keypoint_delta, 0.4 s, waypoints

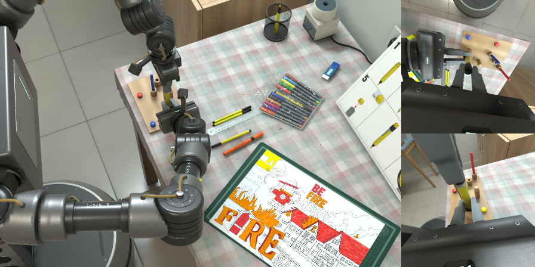R -94 1276 868, -34 50 80, 92 0 39, 15. L -98 1192 876, 0 100 0, -40 0 92, 17. Base. Camera 2107, 0 86 52, 100 0 0

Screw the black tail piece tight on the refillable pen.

R500500500513500506486500494 L500500500510500486491500515 B500500500
